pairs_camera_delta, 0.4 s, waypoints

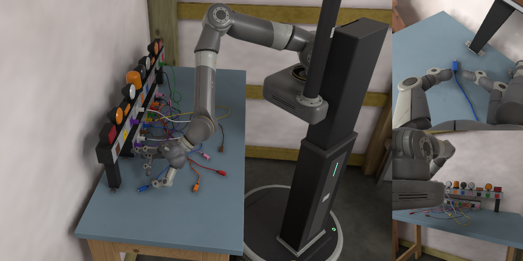R -171 175 1244, -72 68 15, -48 -64 60, 20, tips 0 -23 157, 30 125 157, 0 20 160, -30 122 159. Base. Camera 1778, 0 -80 -60

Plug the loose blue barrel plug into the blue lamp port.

position x=-2 y=+1 z=+1 rotation rx=-0.1 ry=+0.0 rz=+0.1 thumb thumb_x=+0 thumb_y=-1 thumb_z=+0 index index_x=+0 index_y=+0 index_z=+0 middle middle_x=+0 middle_y=+0 middle_z=+0 ring ring_x=+0 ring_y=+3 ring_z=-2 | base forward=+0 left=+0 turn_left=+0.0
